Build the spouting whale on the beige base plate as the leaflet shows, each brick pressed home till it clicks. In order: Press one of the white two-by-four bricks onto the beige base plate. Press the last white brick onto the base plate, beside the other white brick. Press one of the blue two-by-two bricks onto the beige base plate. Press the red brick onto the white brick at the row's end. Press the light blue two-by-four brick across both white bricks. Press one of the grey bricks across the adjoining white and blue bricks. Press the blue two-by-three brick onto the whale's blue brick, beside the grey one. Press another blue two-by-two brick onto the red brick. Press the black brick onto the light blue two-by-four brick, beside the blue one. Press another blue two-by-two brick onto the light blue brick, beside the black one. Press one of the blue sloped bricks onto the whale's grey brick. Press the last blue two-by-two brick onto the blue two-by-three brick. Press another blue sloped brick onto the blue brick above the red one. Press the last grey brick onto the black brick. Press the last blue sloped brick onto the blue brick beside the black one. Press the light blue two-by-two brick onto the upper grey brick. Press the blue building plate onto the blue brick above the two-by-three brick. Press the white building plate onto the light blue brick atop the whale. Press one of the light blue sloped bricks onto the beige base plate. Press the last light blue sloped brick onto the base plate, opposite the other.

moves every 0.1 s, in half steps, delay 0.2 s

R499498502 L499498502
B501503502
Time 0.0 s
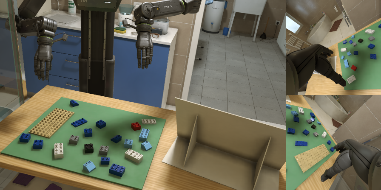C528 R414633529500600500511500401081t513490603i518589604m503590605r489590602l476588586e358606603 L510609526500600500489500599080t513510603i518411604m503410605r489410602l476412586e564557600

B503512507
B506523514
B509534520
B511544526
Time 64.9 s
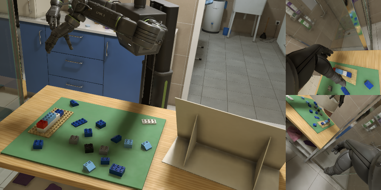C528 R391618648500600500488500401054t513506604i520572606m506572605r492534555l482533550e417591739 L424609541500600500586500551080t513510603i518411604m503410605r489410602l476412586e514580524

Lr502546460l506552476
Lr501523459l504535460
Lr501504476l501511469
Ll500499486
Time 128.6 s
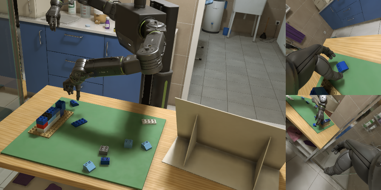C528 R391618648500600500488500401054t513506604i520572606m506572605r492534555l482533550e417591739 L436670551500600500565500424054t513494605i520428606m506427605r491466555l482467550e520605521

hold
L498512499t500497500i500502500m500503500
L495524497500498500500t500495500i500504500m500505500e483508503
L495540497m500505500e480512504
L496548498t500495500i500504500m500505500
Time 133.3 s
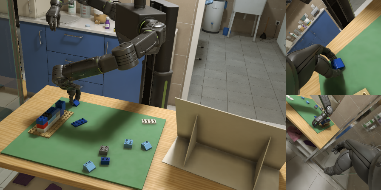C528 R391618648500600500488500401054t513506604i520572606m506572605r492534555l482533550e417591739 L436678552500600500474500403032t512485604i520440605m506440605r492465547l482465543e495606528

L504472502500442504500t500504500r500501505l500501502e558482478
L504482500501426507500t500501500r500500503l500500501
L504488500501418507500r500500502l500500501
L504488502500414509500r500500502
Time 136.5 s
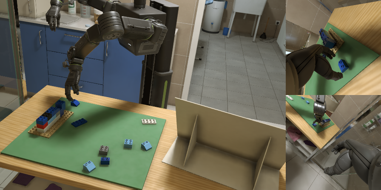C528 R391618648500600500488500401054t513506604i520572606m506572605r492534555l482533550e417591739 L436671552525597493527500596053t513494604i520428605m506428605r492466556l483467550e478580542

L504522497500504500500t500495500i500505500m499505500e487500513
L504538497t500495500m500505500e480506517
L504546497t500495500i500505500m500505500e479514516
L504536497t500496500i500505500m500505500
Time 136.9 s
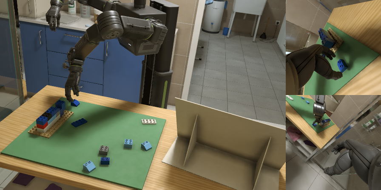C528 R391618648500600500488500401054t513506604i520572606m506572605r492534555l482533550e417591739 L436673552525597493528500596047t513491605i520431605m505431605r492466556l483467550e477579543

Lt500496500i500505500m500505500
L504508500t500496500i500505500m500505500
Lt500496500i500505500m500505500
Lt500496500i500505500m500505500
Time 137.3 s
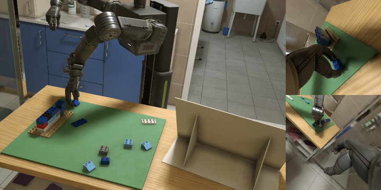C528 R391618648500600500488500401054t513506604i520572606m506572605r492534555l482533550e417591739 L436678551525597493529500596036t513486605i520437605m505437605r492466556l483467550e475581545

Lt500496500i500505500m500505500
Lt500501500m500501500
Lt500491499i500504499m500504499r500500499
L503496499t501482496i499508498m500507497r500500497l500500498
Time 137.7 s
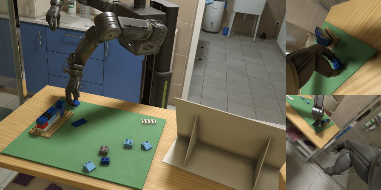C528 R391618648500600500488500401054t513506604i520572606m506572605r492534555l482533550e417591739 L436678551525597493529500596029t513483605i520442606m505442606r492466556l483467550e474581545

L503494499t502474492i499511496m500511495
hold
L503492499500502500500t503475492i498513496m499512496r500500498l500500498
L501468498500512500500m499513496r500500498
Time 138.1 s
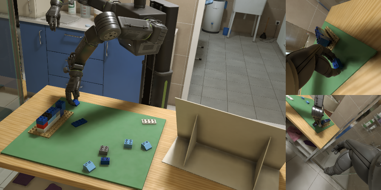C528 R391618648500600500488500401054t513506604i520572606m506572605r492534555l482533550e417591739 L436678551525597493529500596026t512481604i520443605m506442605r492466553l482467548e475581545

L499440493500526500500r500500498l501500498
L495414475500546500500
L487400453500564500500r500500498l500499498
L479406425500578500500e610454441
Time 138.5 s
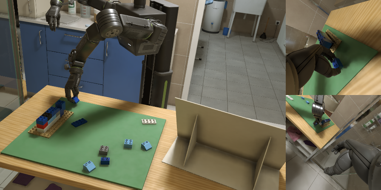C528 R391618648500600500488500401054t513506604i520572606m506572605r492534555l482533550e417591739 L436672551524597491536500593026t513481604i519443605m505443605r492466551l483467546e477578544

L472422403500584500500e630492424
L466444385499586502500r500499498l500499499e636534416
L463462372499586502500e631562422
L464478366499586502500e613576436
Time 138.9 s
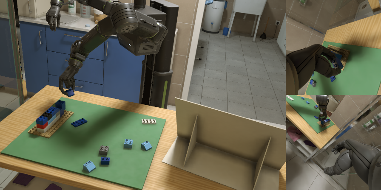C528 R391618648500600500488500401054t513506604i520572606m506572605r492534555l482533550e417591739 L432658539519597482571499570026t513481605i519443605m505443605r492466549l482466544e492570536

L466490362499586502500e589578453
L466494362498584504500t502475492r499499499l500499499e559576467
L467496365498582504500e533574479
L466502371499578506500e506576487
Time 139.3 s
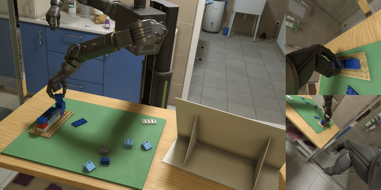C528 R391618648500600500488500401054t513506604i520572606m506572605r492534555l482533550e417591739 L425655519510597477595497530026t513481605i519443605m505443605r492465548l482465544e510579525

L469508379499572506500e478576496
L475520407500558509500
L485530441501542507500
L492530471499526506500
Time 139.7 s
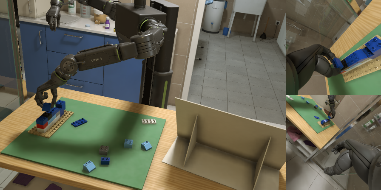C528 R391618648500600500488500401054t513506604i520572606m506572605r492534555l482533550e417591739 L419655499500597475599497488026t513481605i519443605m505443605r491465547l482464543e513591522

hold
hold
hold
hold
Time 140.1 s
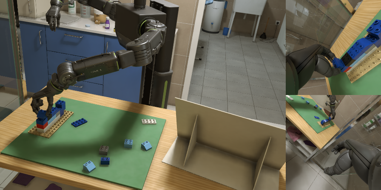C528 R391618648500600500488500401054t513506604i520572606m506572605r492534555l482533550e417591739 L417659494493597475596500473026t513481605i519443605m505443605r491465547l482464543e509599523

hold
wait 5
L498500504498502499500
L496504503496506498500t501475492i499513497r500499500
L496506503
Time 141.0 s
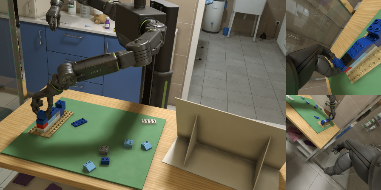C528 R391618648500600500488500401054t513506604i520572606m506572605r492534555l482533550e417591739 L417660494493597475596500473026t513481605i519443605m505443605r491465547l482464543e509599523

L499506502
L502506501
L502508501
L502512501
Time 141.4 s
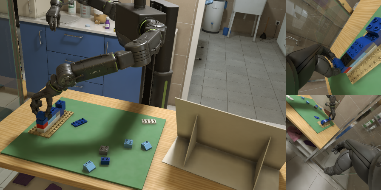C528 R391618648500600500488500401054t513506604i520572606m506572605r492534555l482533550e417591739 L416661494493596474596499471026t512481604i520443606m505443605r491464547l482464543e508600523

L502516501
L502522501
L502524501
L502522501
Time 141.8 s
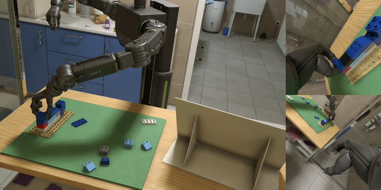C528 R391618648500600500488500401054t513506604i520572606m506572605r492534555l482533550e417591739 L416662494493596473596499471026t513481604i520443606m505443605r491464547l482464543e508600523

L502518501
L502510501
L502502501
L502500501
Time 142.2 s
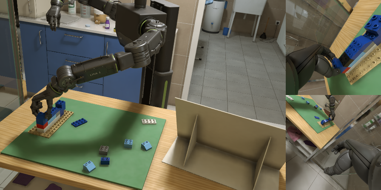C528 R391618648500600500488500401054t513506604i520572606m506572605r492534555l482533550e417591739 L416663494492596473596500471026t512482604i519443606m505443605r491464547l482464543e507601523

hold
hold
hold
L502500501t501487497i500506498m500506498
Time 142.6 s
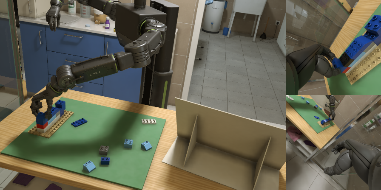C528 R391618648500600500488500401054t513506604i520572606m506572605r492534555l482533550e417591739 L416662494493596473596499471026t512482604i519443606m505443605r491464547l482464543e508601523

Lt500501500i500501500m500501500
L502498501i500499500m500499500
L504494502t500501500i500498500m500498500
L504472502t500501500i500498500m500498500
L510448498502498501500t500502500i500497500m500497500
L538436487505496498500t500507500i500492500m500492500r500502502l500502502e532468494
L572442473510494498500t500510500i500487500m500487500r500502503l500501502e557472488
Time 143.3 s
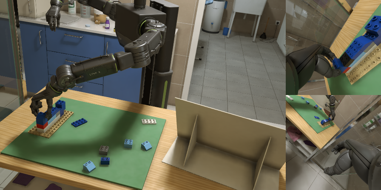C528 R391618648500600500488500401054t513506604i520572606m506572605r492534555l482533550e417591739 L416662494493596474596499471031t513485605i520441606m505441605r491464547l482464543e508600523

L599466462513492497500t500508500r500501506l500501503
L618492456514490498500t500504500r500501505l500501502
L624512452515490496500l501502503
L627524452515490496500r500500502l501501503
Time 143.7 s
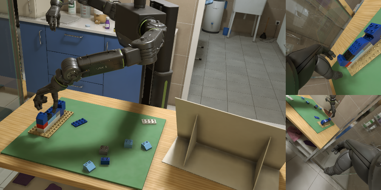C528 R391618648500600500488500401054t513506604i520572606m506572605r492534555l482533550e417591739 L423653491494597476596499473048t513492605i520431606m505431606r492466549l482466544e516596521

L626528453513490496500r500500502l501501502
L626530453513490497500
L626530453513490497500l500500501
L627530452514490498500l500500501
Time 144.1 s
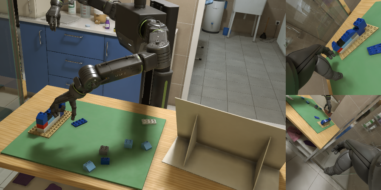C528 R391618648500600500488500401054t513506604i520572606m506572605r492534555l482533550e417591739 L442655484497599484598500478054t513494605i520427606m505428605r492466554l482467548e530598520

L627530452514490498500
L624530452514490498500l500500501
L613532458513490497500
L598534464510492498500
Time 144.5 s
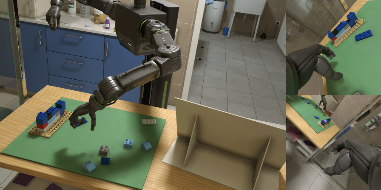C528 R391618648500600500488500401054t513506604i520572606m506572605r492534555l482533550e417591739 L464661475498600492599500484054t513494605i520427606m505428605r492466555l482468549e541601521

L571536475508494497500e504508502
L548534484507496499500e492506498
L525524490
hold
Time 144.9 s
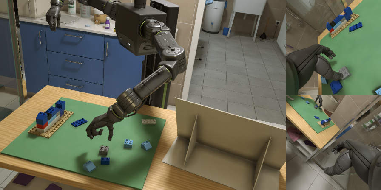C528 R391618648500600500488500401054t513506604i520572606m506572605r492534555l482533550e417591739 L479666469499600498599500488054t513494605i520427606m505428605r492466555l482468550e545603522

hold
hold
hold
L497510501t500498500i500501500m500503500
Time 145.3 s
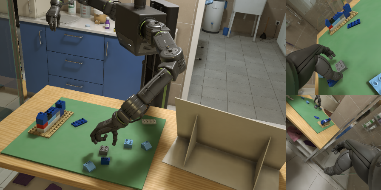C528 R391618648500600500488500401054t513506604i520572606m506572605r492534555l482533550e417591739 L483670468500600500599500490054t513494605i520427606m505428605r492466555l482468550e544604522

L493522501t500496500i500503500m500505500
L494538499t500496500m500505500
L496546500t500496500i500504500m500505500
L499538502t500496500i500504500m500505500
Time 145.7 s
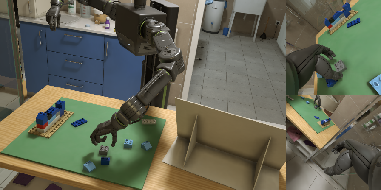C528 R391618648500600500488500401054t513506604i520572606m506572605r492534555l482533550e417591739 L483672467500600500599500490049t513492605i520429606m505431605r492466555l482468550e542604522

Lt500496500i500504500m500505500
Lt500496500i500505500m500505500
Lt500496500i500505500m500505500
Lt500496500i500506500m500505500
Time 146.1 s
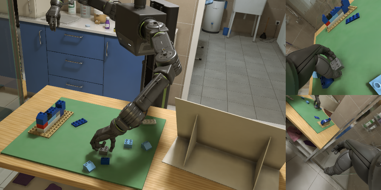C528 R391618648500600500488500401054t513506604i520572606m506572605r492534555l482533550e417591739 L482678467500600500599500490039t513487605i520434606m505437605r492466555l482468550e540607522

Lt500495500i500506500m500505500
Lt500495500i500506500m500505500
Lt500500499i500507500m500501500
L502496501t500498499i500503499m500502499
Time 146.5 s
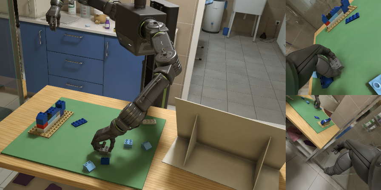C528 R391618648500600500488500401054t513506604i520572606m506572605r492534555l482533550e417591739 L482678467500600500599500490029t513484605i520441606m505442606r492466555l482468550e540607522

L499490502t501488498i499505499m500506498r500500499l500499499
L496470504t502478495i499507497m500509496r500500497l501500498
L483448512500502500500t502473492i499511496m499512495l501500498
L455436527500504500500i499512496l501500498
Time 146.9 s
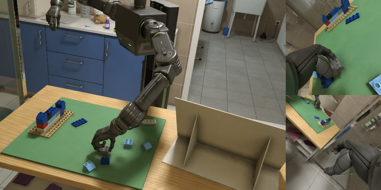C528 R391618648500600500488500401054t513506604i520572606m506572605r492534555l482533550e417591739 L482678467500600500599500490028t513484604i520443606m505443605r492466555l482467550e540607522

L428434542500506500500r500500498l501500498
L403438555500508500500r500500498l500500498
L392444560500508500500r500500498l500500498
L386448564500508500500e455478491
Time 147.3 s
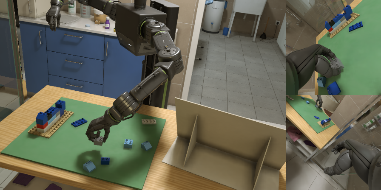C528 R391618648500600500488500401054t513506604i520572606m506572605r492534555l482533550e417591739 L475668471500600500599500488026t513482604i520443605m505443605r492466552l483467547e541604522

L386450564500508500500r500500498l500500498e445476493
L383452564499508502500
L385452565499510502500
L385454565499510502500r500499498l500499499
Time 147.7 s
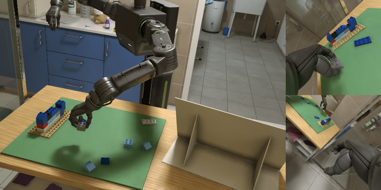C528 R391618648500600500488500401054t513506604i520572606m506572605r492534555l482533550e417591739 L459661480500600500599500484026t513482604i520443605m505443605r492467550l482467545e536600521

L383458564500510500500
L382466566500508500500e407482507
L385480565500508500500
L397504558
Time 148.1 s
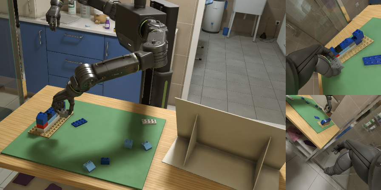C528 R391618648500600500488500401054t513506604i520572606m506572605r492534555l482533550e417591739 L438653491500600500598500478026t513482604i520443605m505443605r492466548l482466543e525598521

L416526547499506502500r500499499l500499500
L446542531
L473544518501504503500
L491532509
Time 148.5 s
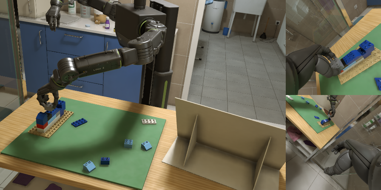C528 R391618648500600500488500401054t513506604i520572606m506572605r492534555l482533550e417591739 L422654500501600500597499475026t513482604i520443605m505443605r492465547l482466543e511597523

hold
L501506503
hold
hold
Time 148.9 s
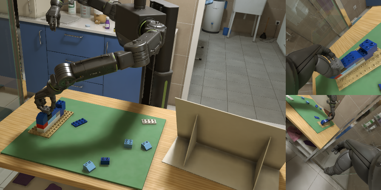C528 R391618648500600500488500401054t513506604i520572606m506572605r492534555l482533550e417591739 L419659501500600501596500473026t513482604i520443605m505443605r492465547l482465543e507600523

hold
L498502499498502499500
L495504497496504500500
L495506497
L496506498
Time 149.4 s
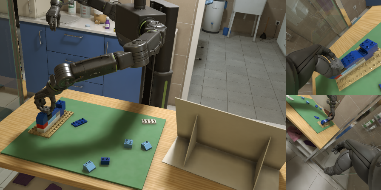C528 R391618648500600500488500401054t513506604i520572606m506572605r492534555l482533550e417591739 L419660501500600500596500473026t513482604i520443605m505443605r492465547l482465543e507600524

L500506500
L502508501
L502510501
L502514501
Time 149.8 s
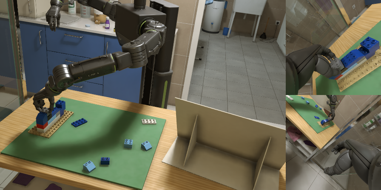C528 R391618648500600500488500401054t513506604i520572606m506572605r492534555l482533550e417591739 L418661500500600499596500472026t513482604i520443605m505443605r492465547l482465543e505601524

L502518501
L502522501
hold
hold
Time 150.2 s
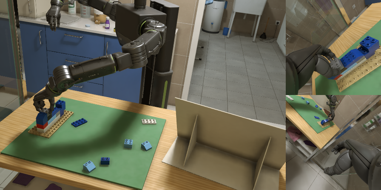C528 R391618648500600500488500401054t513506604i520572606m506572605r492534555l482533550e417591739 L418662501499600499596500472026t513482604i520443605m505444605r492465547l482465543e505602524

L502508501
L503500499
hold
hold
hold
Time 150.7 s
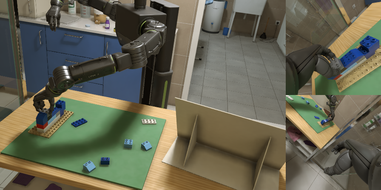C528 R391618648500600500488500401054t513506604i520572606m506572605r492534555l482533550e417591739 L418662501500600498596500472026t513482604i520444605m505444605r492465547l482465543e504603524

L504500502t502481495i498509498m500508497r500499500
Lt500493499i499503499m500503499
L502498501t500501500i500499500m500499500r500501500
L503492499t500501500r500501500
L508468497500498500500t500502500i501498500m500498500e504478497
L518446491497496501500t500502500i500498500m500498500
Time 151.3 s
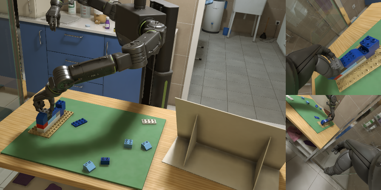C528 R391618648500600500488500401054t513506604i520572606m506572605r492534555l482533550e417591739 L418662501500600499596500472029t513484604i520442605m505442605r492465547l482465543e505602524

L547446472495492502500t500505500i500494500m500493500r500500501l500500501
L583464450492488503500t500509500i500489500m500488500l500501503
L607488433490484502500i500489500m500488500r500501505
L621502424490484502500i500492500r500501503l501502503
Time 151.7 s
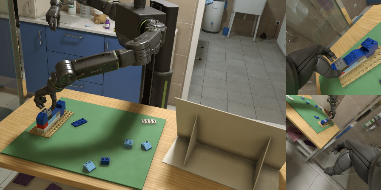C528 R391618648500600500488500401054t513506604i520572606m506572605r492534555l482533550e417591739 L422655498499600497597500474037t513488604i520438605m505437605r492465548l482465544e508598523

L625512419490482502500m500497500l501501503e595502494
Re497502496 L625516419488482501500r499499503l501501502e591500496
L625518419488482501500
L624518421488482501500r500500503l500500502
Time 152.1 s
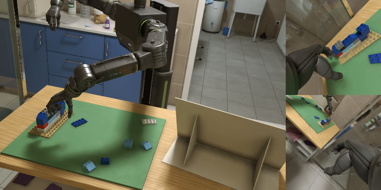C528 R391618648500600500488500401054t513506604i520572606m506572605r492534555l482533550e417591739 L440656485498600491599500483053t513494604i520428605m505428605r492466551l482467548e524598521

L625516419488482501500r500500502
L625516419487482500500
L625518419487482500500r500500501
L623522423487482500500
